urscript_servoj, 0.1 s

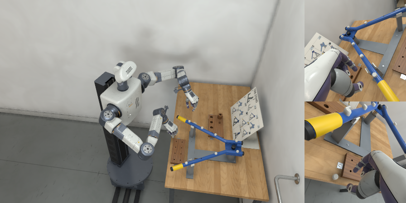R joints 68 7 -89 116 34 -103 94, 404 86 885, -2 -1 -100, 99 11 -3, 18, tips 15 24 125, 15 70 125, 6 43 74, -10 40 66, -21 39 59. L joints 65 63 -43 128 71 -88 44, 477 233 1066, -1 -5 -100, -97 22 0, 16, tips 15 -25 124, 15 -69 125, 6 -43 74, -10 -41 66, -22 -39 59. Torso joints 674. Base. Camera 949 -1024 2425, -39 60 -70, 85 52 -3
servoj([1.1863, 0.1265, -1.5557, 2.0321, 0.5869, -1.8011, 1.6446]) # right
rq_move(206) # right
set_thumb([0.015, 0.024, 0.125]) # right
set_index([0.015, 0.070, 0.125]) # right
set_middle([0.006, 0.043, 0.074]) # right
set_ring([-0.010, 0.040, 0.066]) # right
set_little([-0.021, 0.039, 0.059]) # right
servoj([1.1384, 1.1034, -0.7519, 2.2307, 1.2411, -1.5364, 0.7672]) # left
rq_move(212) # left
set_thumb([0.015, -0.025, 0.124]) # left
set_index([0.015, -0.069, 0.125]) # left
set_middle([0.006, -0.043, 0.074]) # left
set_ring([-0.010, -0.041, 0.066]) # left
set_little([-0.022, -0.039, 0.059]) # left
set_torso([0.674])
set_base([0.000, 0.000, 0.0000])

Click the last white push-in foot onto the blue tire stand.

servoj([1.1526, 0.0600, -1.6208, 1.9491, 0.5103, -1.7603, 1.6764]) # right
rq_move(208) # right
set_thumb([0.015, 0.023, 0.125]) # right
set_middle([0.006, 0.044, 0.074]) # right
set_ring([-0.010, 0.041, 0.066]) # right
servoj([1.0945, 1.3032, -0.6761, 2.2684, 1.3319, -1.4828, 0.7088]) # left
rq_move(213) # left
set_thumb([0.015, -0.024, 0.125]) # left
set_middle([0.006, -0.044, 0.074]) # left
set_ring([-0.010, -0.041, 0.065]) # left
set_little([-0.022, -0.040, 0.059]) # left
set_base([0.000, 0.000, 0.0001])
